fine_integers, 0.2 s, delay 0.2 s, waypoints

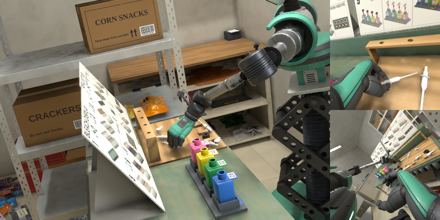R 197 -5 183, -59 80 -1, 81 59 -1, 51, tips 15 14 124, 24 80 126, 6 80 125, -10 40 66, -21 39 60. L 502 395 28, 35 -20 -92, -50 -87 0, 0, tips 15 -35 124, 16 -57 125, 6 -43 71, -10 -40 63, -21 -40 56. Base. Camera -63 1716 707, 38 -86 -34, -93 -34 -17
19729,-543,18332,-7407,-14539,-7210,5107,1505,1383,12448,2368,7983,12555,644,7996,12538,-967,3989,6606,-2150,3894,5956,50224,39543,2815,28758,-7676,6027,16,1502,-3516,12362,1623,-5717,12497,618,-4346,7105,-1005,-4017,6294,-2122,-3964,5642,0,0,0

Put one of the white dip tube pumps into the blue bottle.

19767,-605,18390,-7459,-14596,-7226,5083,1530,1379,12457,2369,7998,12557,601,7970,12530,-973,4005,6609,-2137,3923,5977,50157,39733,3818,28677,-7636,6033,0,1699,-5088,11785,1878,-4180,11876,616,-4339,6877,-1006,-4020,6023,-2077,-4022,5443,22,25,4
